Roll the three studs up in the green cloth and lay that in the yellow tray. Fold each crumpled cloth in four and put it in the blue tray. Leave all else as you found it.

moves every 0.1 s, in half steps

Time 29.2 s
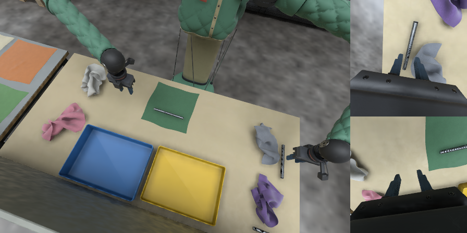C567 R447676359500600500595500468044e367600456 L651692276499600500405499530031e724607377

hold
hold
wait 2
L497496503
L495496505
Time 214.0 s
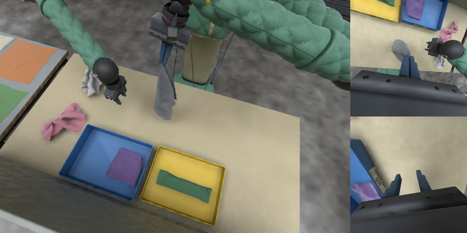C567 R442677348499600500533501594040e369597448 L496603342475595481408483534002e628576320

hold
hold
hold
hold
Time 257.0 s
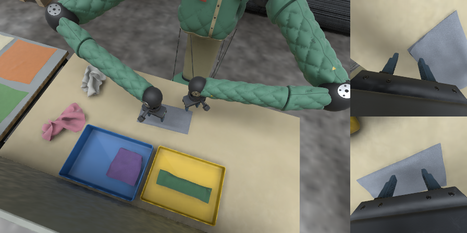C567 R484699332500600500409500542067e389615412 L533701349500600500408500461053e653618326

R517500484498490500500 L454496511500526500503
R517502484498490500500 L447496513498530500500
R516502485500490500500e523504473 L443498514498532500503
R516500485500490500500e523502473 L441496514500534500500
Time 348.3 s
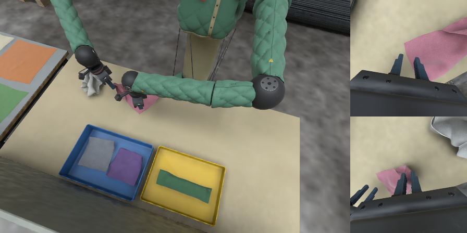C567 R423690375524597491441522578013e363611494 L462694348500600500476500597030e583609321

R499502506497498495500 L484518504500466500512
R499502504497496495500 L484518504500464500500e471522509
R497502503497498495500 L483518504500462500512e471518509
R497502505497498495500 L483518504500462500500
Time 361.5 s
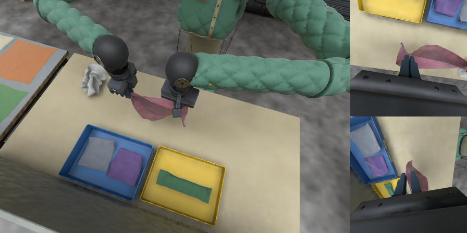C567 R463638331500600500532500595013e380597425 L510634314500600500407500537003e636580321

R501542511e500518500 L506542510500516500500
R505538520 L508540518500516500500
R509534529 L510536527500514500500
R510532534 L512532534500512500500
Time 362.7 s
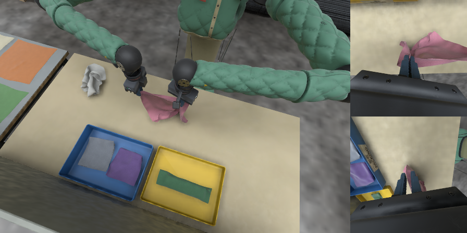C567 R467662349500600500533500595013e375607435 L515658332499600500416500554003e640593321

R511528538 L515528537
R512528540 L517530539
R514530543e495514511 L516530541
R515532545e498516510 L517530546
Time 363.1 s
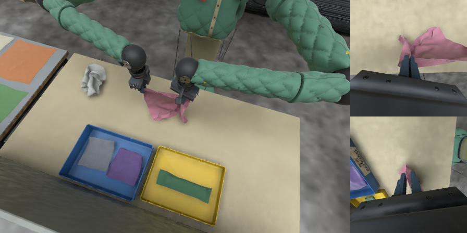C567 R470668357500600500533500595013e373610438 L517665340499600500416500554003e642597321

R515532547e498514510 L519532546
R515530547e500518508 L517530546e500518502
R515528545 L518530544e500520500
R512524540 L517526539e500518500
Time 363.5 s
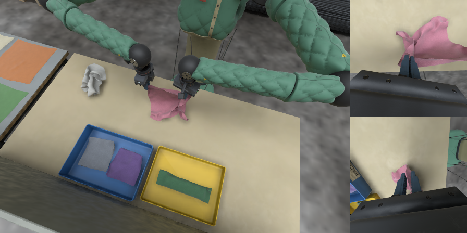C567 R473675366500600500533500595013e372613442 L520672350499600500416500554003e642600321

R513522538 L515524537
R511518532 L513518530
R509514523 L511512523
R505506514 L509506513
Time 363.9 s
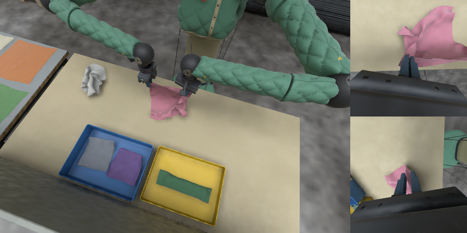C567 R475680373500600500533500595013e372616444 L522677356499600500416500554003e642603321

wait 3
L504496501
hold
R500490500 L502490499
R501474496 L501480496501500502500
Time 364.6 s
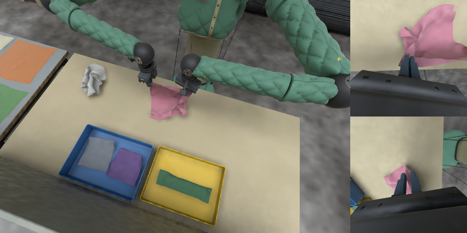C567 R475680373500600500533500595013e372616444 L522677357499600500416499554003e642603321

R500458492500500500500 L500470494501498504500
R500448492500500498500 L501462490500496506500
R499442489499500498500 L499456489502496507500
R499438487 L496454491504498507500
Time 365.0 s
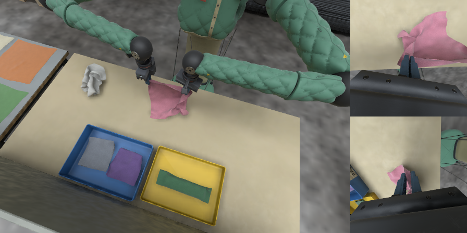C567 R474670371502600499533500595013e371612444 L522670355495600501415495552003e645601322

R499432487499500498500e502472490 L495452488504498509500e514484501
R499430487e498468493 L495452486504496509500
R498430485499500498500 L495452486503496511500
R500434485499500498500 L495454488503496511500
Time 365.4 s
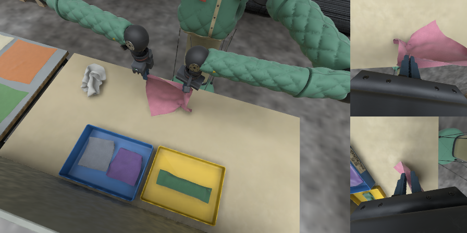C567 R473656368503600498533501595013e371605444 L520660352488599504414488550003e649597323

R499438487500500498500 L492456490504496509500
R499438487500500498500 L490458489505496512500
R500440485499500496500 L490460489505496512500
R500442485 L490460489505494512500
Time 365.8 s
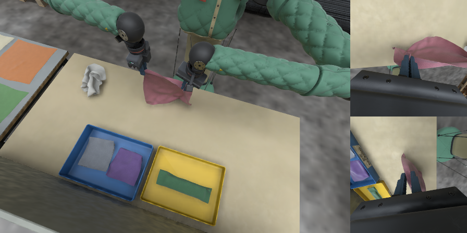C567 R473643364506600498533500595013e371600443 L518651349480598507414479547003e653596324

R500440485499500498500e503478486 L486460488505494514500
R500440484499500498500e505476487 L484460490505496514500
R500440484499500498500 L484462490507496514500
R500444485499500498500 L484466490506494516500
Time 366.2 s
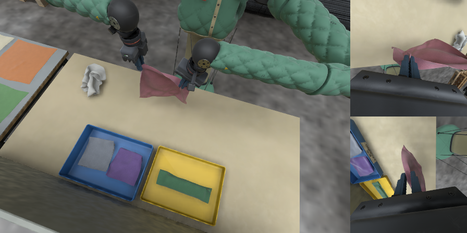C567 R472631361508600497533500595013e372594441 L514643346471595510415469542003e655595324

R500444484499500496500 L484468490506494516500
R498442483 L482468489508496517500
R498440483499500498500 L480472489510496519500
R500438484497500495500e507478487 L480478491509494521500
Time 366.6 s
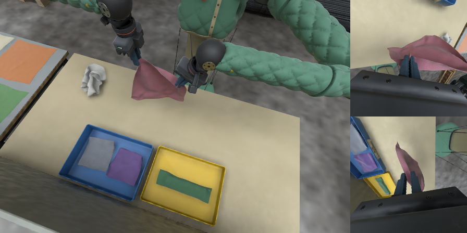C567 R471619357511599496533500595013e373590439 L510637344459590515418457537003e657598325

R500438484497500495500 L478480490509494521500e510528502
R499432481497500495500e509482482 L471482491512492526500e506534501
R501436482500500494500e509480482 L471482491514492526500e509540504
R500444484499500496500 L475488492513494524500e509540504
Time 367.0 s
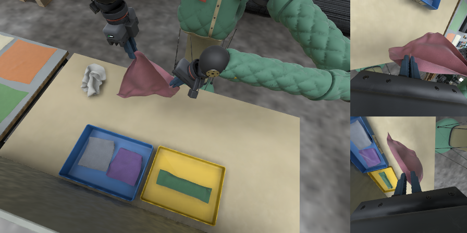C567 R470605352515599495533500595013e374585438 L503633341444580519425440528003e660603326

R501462490499500498500 L483496496510496519500
R501480496 L492494498
hold
hold
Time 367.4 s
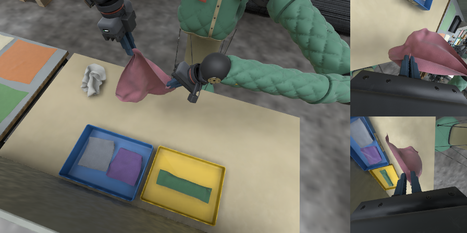C567 R470601351516599494533500595013e374583437 L501633340437574522430433524003e661607327

hold
hold
hold
L501498504
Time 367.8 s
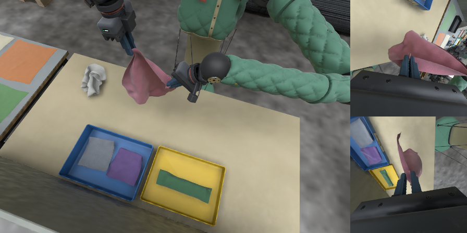C567 R470601351516599494533500595013e374583437 L501633340437575522429433524003e661607327

hold
hold
hold
hold
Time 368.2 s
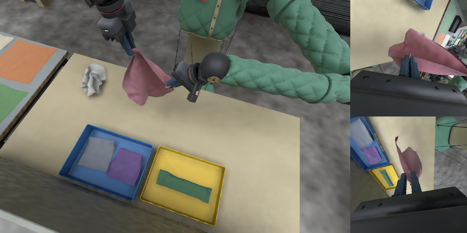C567 R470601351516599494533500595013e374583437 L501633341437575522429433524003e660607327

hold
hold
hold
hold
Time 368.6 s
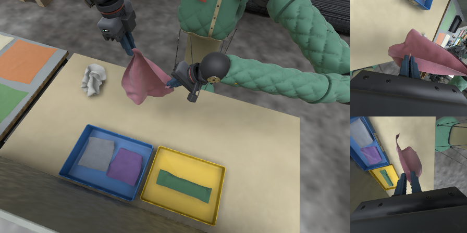C567 R470601351516599494533500595013e374583437 L501633340437575522429433524003e660607327

hold
hold
hold
hold
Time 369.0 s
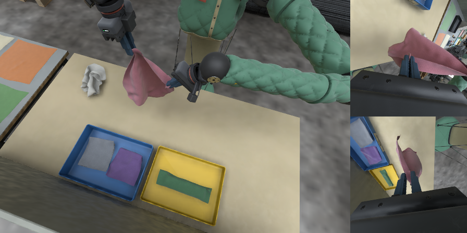C567 R470601351516599494533500595013e374583437 L501633340437575522429433524003e660607327

hold
hold
hold
hold
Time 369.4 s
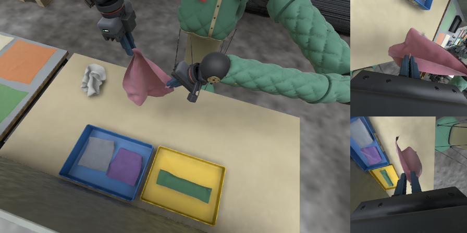C567 R470601351516599494533500595013e374583437 L501633340437575522429433524003e660607327

hold
hold
hold
hold
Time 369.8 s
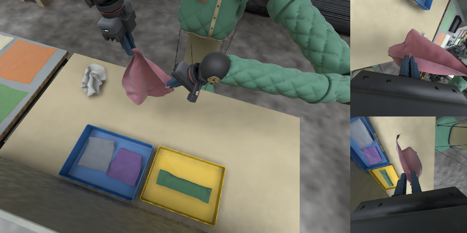C567 R470601351516599494533500595013e374583437 L501633340437575522429433524003e660607327

hold
hold
hold
hold
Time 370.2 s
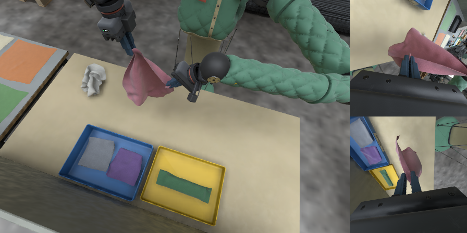C567 R470601351516599494533500595013e374583437 L501633340437575522429433524003e660607327

hold
hold
hold
hold
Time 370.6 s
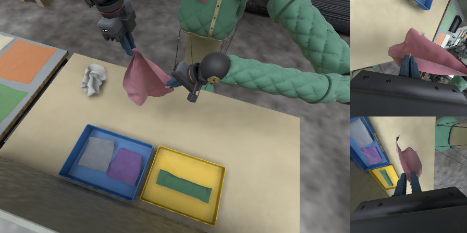C567 R470601351516599494533500595013e374583437 L501633340437575522429433524003e660607327

hold
hold
hold
hold
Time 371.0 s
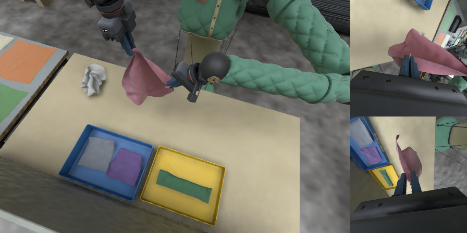C567 R470601351516599494533500595013e374583437 L501633340437575522429433524003e660607327

hold
hold
hold
hold
hold
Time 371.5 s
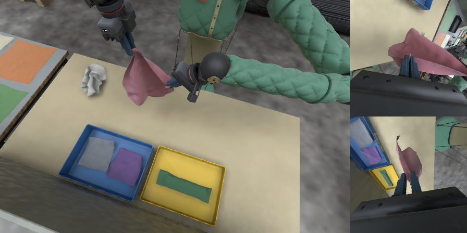C567 R470601351516599494533500595013e374583437 L501633340437575522429433524003e660607327

hold
L501496502500500500511
L504496501
hold
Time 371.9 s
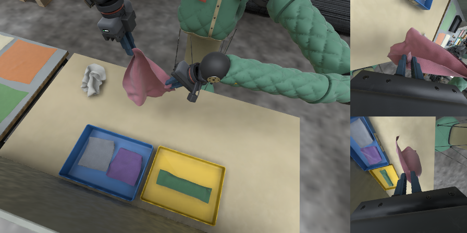C567 R470601351516599494533500595013e374583437 L501633340437575522429433524014e660607327

hold
L501498502500500502515
L503498503
L506498501500500500507
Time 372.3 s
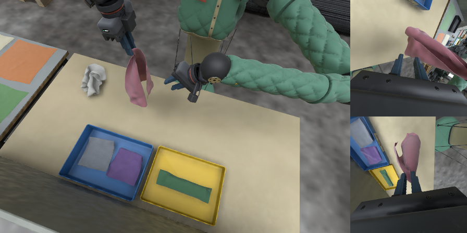C567 R470601351516599494533500595013e374583437 L501633340437574522430433524029e661608327

L508496500498504501500
L511494499493508502505
L517492498488512505500
L521490497486518507504
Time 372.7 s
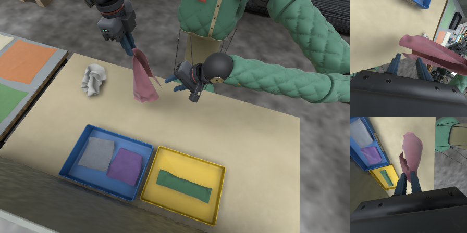C567 R470601351516599494533500595013e374583437 L503632340436574522433433531041e663608328

L526488494481524510500
L526488494477526511503
L526490494477526511500
L526490494477528511500
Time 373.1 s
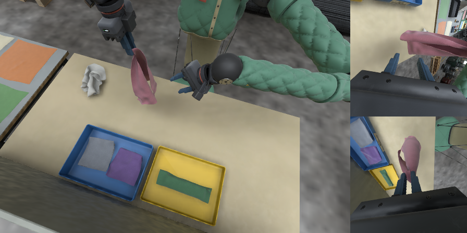C567 R470601351516599494533500595013e374583437 L508631339435573522444435550048e669610330

L524492496477526511500e514508510
L519496499477526509505
L517498498479524509500
L517502498480524507500
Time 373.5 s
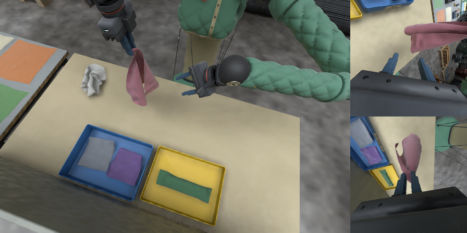C567 R470601351516599494533500595013e374583437 L513630337434572523463442573053e673611333

L515502498478524507500
L515504500477524509504
L515506500477526509500
L515506500475526508500
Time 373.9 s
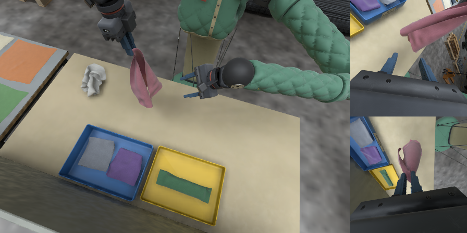C567 R470601351516599494533500595013e374583437 L516631336434571523481454587057e676614335

L515508500475526508500
L515510500477524509503
L513510499477524509500e505514505
L511508499477524509500e505510503
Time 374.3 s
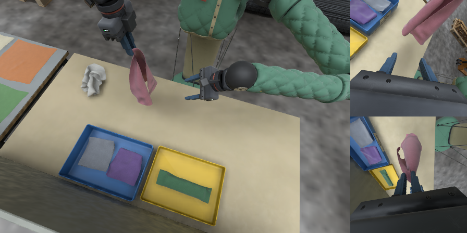C567 R470601351516599494533500595013e374583437 L519634336433571523501470595060e679616336

L511508499477524509500
L513510499480522507500
L511508499480520507500
L510508501482520506503
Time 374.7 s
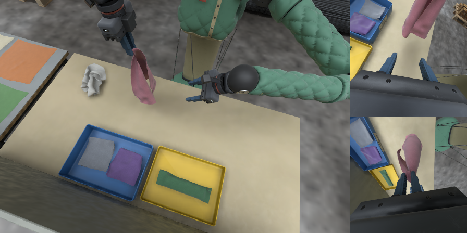C567 R470601351516599494533500595013e374583437 L521636335433571523519486597060e681618338

L508506502484518506500
L506506501486514505504
L506504501489512503500
L504502501491510504500
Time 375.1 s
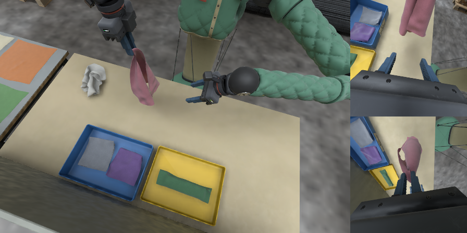C567 R470601351516599494533500595013e374583437 L522638335433571523530497595064e682620339

L504500501
hold
hold
L500498502
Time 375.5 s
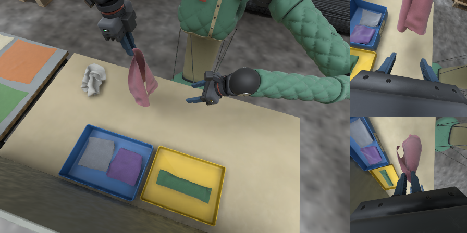C567 R470601351516599494533500595013e374583437 L523638334433570523532500595064e683621340

hold
hold
L498496501
hold
